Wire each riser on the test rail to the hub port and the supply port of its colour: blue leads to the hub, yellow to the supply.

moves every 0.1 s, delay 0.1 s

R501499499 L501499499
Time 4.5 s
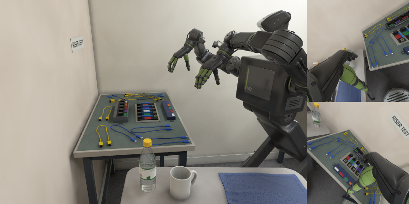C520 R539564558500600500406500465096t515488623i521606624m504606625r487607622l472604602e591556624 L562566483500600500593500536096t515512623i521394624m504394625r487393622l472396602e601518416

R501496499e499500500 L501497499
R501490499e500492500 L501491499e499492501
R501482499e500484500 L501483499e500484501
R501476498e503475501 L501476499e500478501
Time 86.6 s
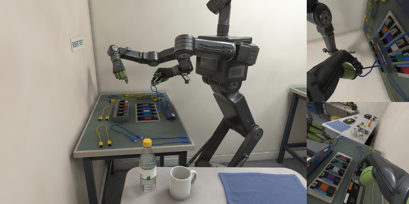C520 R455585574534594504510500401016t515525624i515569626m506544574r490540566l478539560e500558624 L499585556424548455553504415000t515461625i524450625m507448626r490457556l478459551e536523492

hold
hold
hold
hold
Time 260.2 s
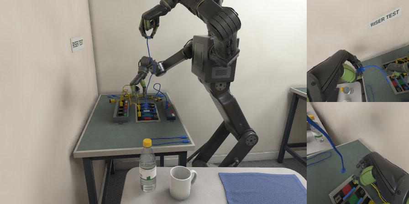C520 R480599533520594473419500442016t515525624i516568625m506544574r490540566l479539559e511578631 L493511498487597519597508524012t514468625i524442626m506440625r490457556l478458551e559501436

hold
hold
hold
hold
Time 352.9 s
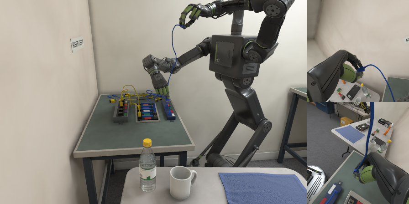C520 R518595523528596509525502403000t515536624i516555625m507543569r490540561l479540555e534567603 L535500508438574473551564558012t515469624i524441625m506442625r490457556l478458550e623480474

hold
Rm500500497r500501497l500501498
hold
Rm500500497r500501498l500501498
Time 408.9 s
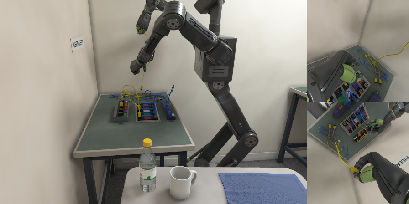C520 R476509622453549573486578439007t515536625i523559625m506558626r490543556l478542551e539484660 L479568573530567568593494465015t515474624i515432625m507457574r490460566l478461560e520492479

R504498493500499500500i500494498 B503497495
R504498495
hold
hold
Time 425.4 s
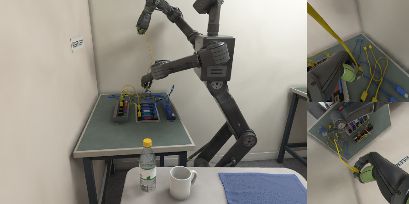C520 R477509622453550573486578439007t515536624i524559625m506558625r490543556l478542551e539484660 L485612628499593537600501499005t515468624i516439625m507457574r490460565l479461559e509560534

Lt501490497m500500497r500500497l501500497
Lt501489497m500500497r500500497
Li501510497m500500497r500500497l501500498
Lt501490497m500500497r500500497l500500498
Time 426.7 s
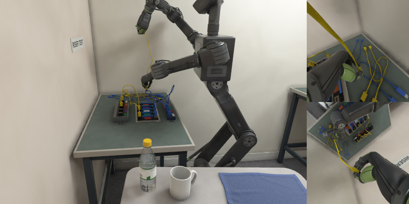C520 R477509622453550573486578439007t515536624i524559625m506558625r490543556l478542551e539484660 L485612629499593537600501499004t515467624i516439625m507455563r490459557l478460551e509560534

R498505485493510491500 L519480488500499500500
R496514480491515486500 L517473475
R495523478489518483500 L511472463499499500500
R494529479488520482500 L502475454499498500500
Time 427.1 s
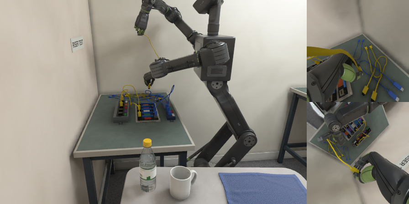C520 R476514616475563573487573433007t515536624i524559625m506558625r490543556l478542551e530485651 L491604622498593537600502501005t515467624i516439625m507454563r490457556l478459551e505556526

R494530480487520482500 L495478451e491492456
R495531482487520482500 L489483451499499499500
R496532482487520482500 L486486451499499499500
R495532483487520482500e480524490 L483489451500498500500
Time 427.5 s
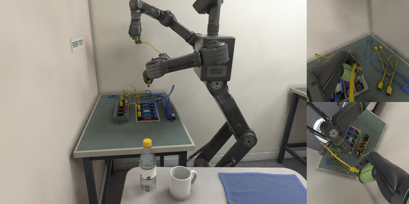C520 R475529607514578561484563424007t515536624i524559625m506558625r490543556l478542551e520494646 L488596601498593536600501503005t515467624i516439625m507454563r490457556l478459550e502552506

R495532483487520482500 L480491451500498500500
R495533484488520482500 L477495452
R496534485487520482500 L475497453499499500500
R496534486487521482500 L473500454499498500500
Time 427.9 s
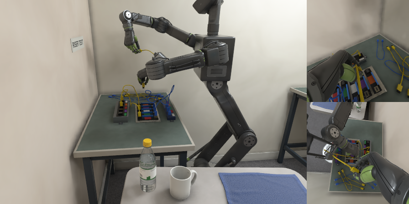C520 R473544599551578536476553419007t515536624i524559625m506558625r490543556l478542551e513507644 L479593580497593536600501505005t515467624i516439625m507454563r490457556l478459550e505549485

R496535487487521482500 L472503456
R497536487487520482500e493534504 L470506459500499500500
R497536487487520482500e496537506 L469510461500498499500
R497536488487521482500e497545509 L467516465
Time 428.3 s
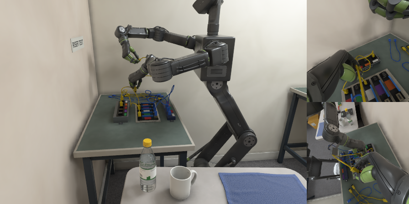C520 R472559592576565502464545419007t515536624i524559625m506558625r490543556l478542551e510522646 L466595562497594535600501507005t515467624i516439625m507454563r490457556l478459550e511548471

R498537490487520483500e500553511 L466521470500498500500e505503493
R499535492488519484500e504553510 L468523478e503508497
R500531494490517485500e506548508 L474522486e501512503
R501523496492512489500e506536504 L482518493
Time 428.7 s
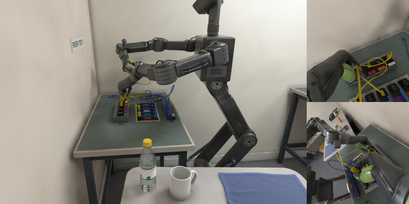C520 R471574586585541468451541423007t515536624i524559625m506558625r490543556l478542551e512544652 L451605550497594535600500509005t515467624i516439625m507454563r490457556l478459550e513551468

R501516498495508493500e506524502 L489513498
R501508499497505497500e501511500 L495507500
R502502499499502499500e500504499 L498502499
L500500499
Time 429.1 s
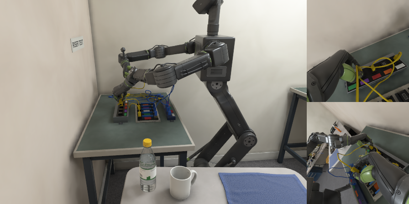C520 R471581585585530456447541426007t515536624i524559625m506558625r490543556l478542551e513550653 L447610549497594535600500509005t515467624i516440625m507454563r490457556l478459550e513553469

R502499500500500500500
R501499500
hold
Rt502513496i498494498
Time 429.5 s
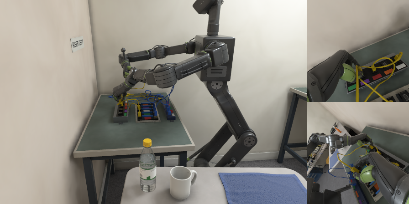C520 R471581585585530456447541426007t515536624i524559625m506558625r490543556l478542551e513550653 L447610549497594535600500509005t515467624i516440625m507454563r490457556l478459550e513553469

hold
hold
R502499501 L502498501
hold
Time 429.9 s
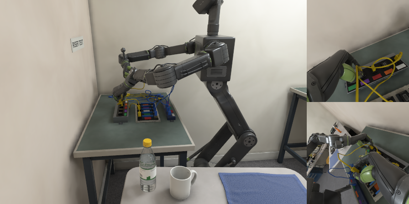C520 R471581585585530456447541426007t515536624i523559625m506558625r490543556l478542551e514550653 L447610549497594535600500509005t515467624i516440625m507454563r490457556l478459550e513553469

hold
hold
L502507499498499501500
L503513498496499501500
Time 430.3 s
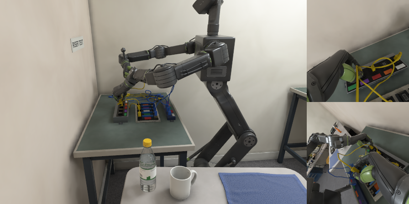C520 R471581585585530456447541426007t515536624i523559625m506558625r490543556l478542551e514550653 L447610549496594535600500509005t515467624i516440625m507454563r490457556l478459550e513553470

L503513498497499501500
L502508499
L501506500
L501504500
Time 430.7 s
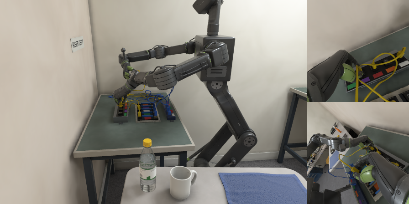C520 R471581585585530456447541426007t515536624i523559625m506558625r490543556l478542551e514550653 L447615549495595531599502511005t515467624i516440625m507454563r490457556l478459550e513556471

L501504500
L501505500
hold
L502503499
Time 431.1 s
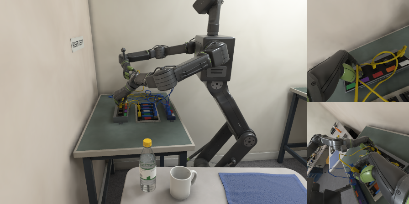C520 R472581585585530456447541426007t515536624i523559625m506558625r490543556l478542551e514550653 L447617549495595532599502510005t516467624i516440625m507454563r490457556l478459550e513556471

Rt501512496m500493497
hold
hold
hold
Lt501483494i503518493m500501501r500500501l500500501
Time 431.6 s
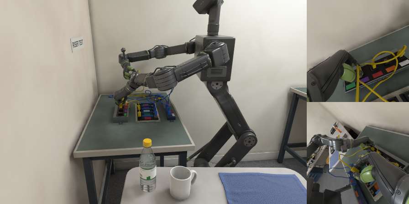C520 R472581585585530456447541426007t515536624i523559625m507558625r490543556l478542551e514550653 L447617549494595532599502510005t516466624i516440625m507454563r490457556l478459550e513557471

Lt502474490i505526489
L502504497t502474489i505526488
L502506496r500500499
L502507496t502474489m500500499
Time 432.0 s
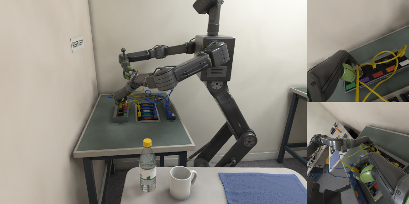C520 R472581585585530456447541426007t515536624i523559625m507558625r490543556l478542551e514550653 L447617548494595532599503510003t516466624i516440625m507455564r490457557l478459551e513557471

L502508497
L503509497499500499500
L503510497
hold
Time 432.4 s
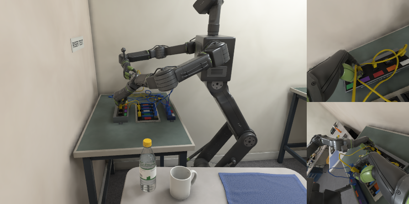C520 R472581585584530456447541426007t515536624i523559625m507558625r490543556l478542551e513550653 L447618548494595532599503510003t516466623i516440625m507455563r490457556l478459551e513557470

hold
hold
L503511498t502471487i505529486l501499499
L503512499i506530486
L503512499t502470487
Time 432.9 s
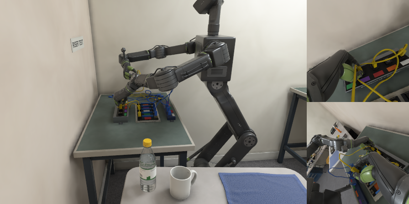C520 R472581585585530456447541426007t515536624i523559625m507558625r490543556l478542551e513550653 L447619548494595532599503510003t517465623i516440625m507455563r490457556l478458551e513558471

L503510498i505530485
hold
hold
L503510497
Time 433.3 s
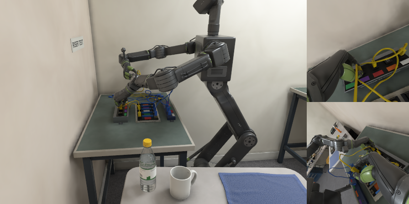C520 R472581585585530456447541426007t515536624i523559625m507558625r490543556l478542551e513550653 L447619548494595532599503510003t517465624i517440625m507455563r490457556l478458550e513558471

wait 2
L502504499
L501498500
Rt500512496i500495498 L501497500
L501497500
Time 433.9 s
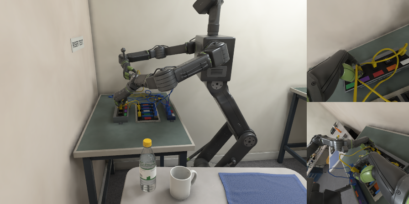C520 R471581585585530456447541426007t515536624i524559625m507558625r490543556l478542551e513550653 L447619548495595531599502510003t516466624i516440625m507455563r490457556l478458550e513557471

R502498500
L501497499
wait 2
L501498500
L501499500
Lt501478491i503522490m499500502r500501502l500501501
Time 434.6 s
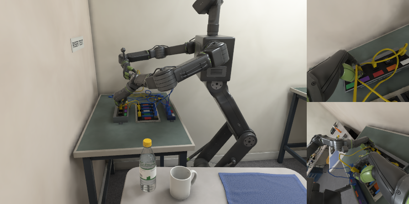C520 R471581585585530456447541426007t515536624i524559625m507558625r490543556l478542551e514550653 L447619548495595531599502510003t516466624i516440625m507455563r490457556l478458550e513557471

Lt500495498i500505498m499501504r500501504l501502506
L501499500t499507500i498493500m500500508r500503507l501502505
Lt498509500i495491500m500499508r500502507l501502506
Lt498509500i497491500m500500503r500501505l500501504
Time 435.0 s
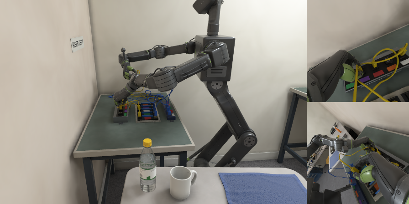C520 R471581585585530456447541426007t515536624i524559625m507558625r490543556l478542551e514550653 L447619548495595531599502510008t516469624i517437625m506456569r490460562l479460556e513557471

Lt499505501i497493500m500500502r500500502
Lm500500502r500500502
L501498499i498497500l500500501
L501493499t501495499i501503500m500501502
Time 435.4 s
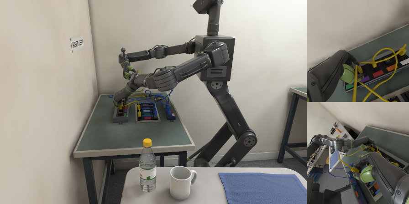C520 R471581585585530456447541426007t515536624i524559625m507558625r490543556l478542551e514550653 L447619548495595531599502510018t515476625i514430625m506456573r490460566l479461559e513557471

L501485500t501489498i502509499m500501499r500499498l500500498
L502476498t502483496i503515497m500500497r500500497l501500497
L503470496t500504501i500498501m500500501r500500501l500500501
L503463494t499509502r500500502l500500502
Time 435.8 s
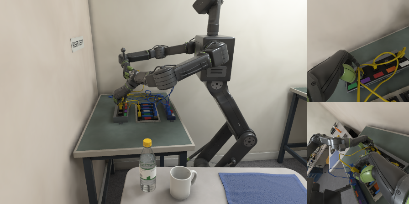C520 R471581585585530456447541426007t515536624i524559625m507558625r490543556l478542551e514550653 L447611548495595531599502511000t516463622i517441623m507456571r490460564l479461557e513553469

L505458493t498511502
L509454493i499498500
L513454493
L516456495
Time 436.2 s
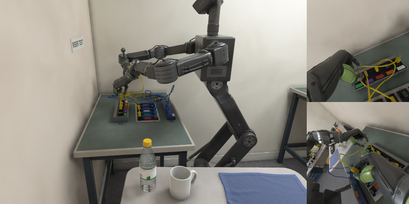C520 R471581585585530456447541426007t515536624i524559625m507558625r490543556l478542551e514550653 L450593545495595531599502511016t515475625i515432626m507457574r490460566l478461560e514543464

R501499498 L518462498500501500500
R501499488 L517471504502507503500
R501499478 L516481509504513506500
R501499475 L516486512505515508500
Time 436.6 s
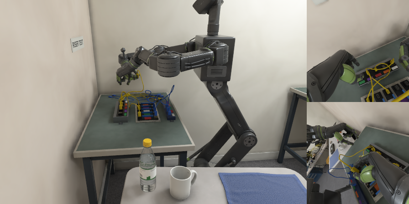C520 R471581582585530456447541426007t515536624i524559625m507558625r490543556l478542551e512551651 L457579545494594533600505504016t515475625i515432625m507457574r490460566l478461560e517539459

R501498480 L517487513505516509500
R501499489 L517487515506517509500
L517487516506517509500
Rt501512496i499495499m499492496 L517489517506516509500
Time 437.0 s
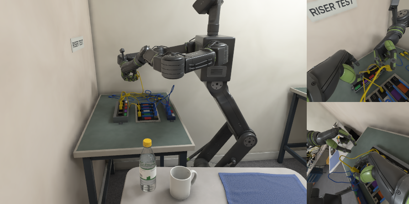C520 R471581575585530456447541426007t515536624i524559625m507558625r490543556l478542551e511551648 L463574551491590542596518481016t515475625i515432625m507457574r490460566l478461560e521540455

L517490517506516509500e505500495
L514494516505515507500e503502497
L512497515504512506500e500505501
L508502514503507504500e497506504
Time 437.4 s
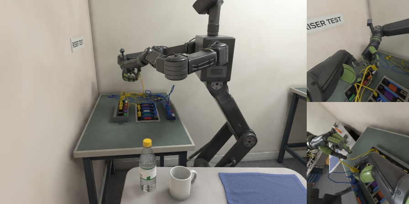C520 R471580575584530456447541426007t515536624i524559625m506558625r490543556l478542551e511551648 L469570559491586551587531462016t515475625i515432625m507457574r490460566l478461560e522541454

L505507513t501499500
L503505509
L502502504500500500500
hold
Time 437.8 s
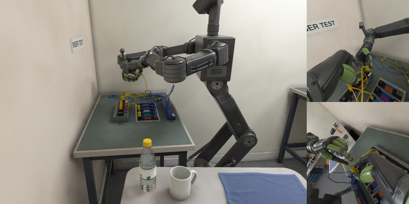C520 R471581575585530456447541426007t515536624i524559625m506558625r490543556l478542551e511551648 L471572563491584553585534459015t515475624i515432625m507457574r490460566l478461560e521543455

hold
hold
L503504509502501499500
L504509517504502498500
L505509518503502499500
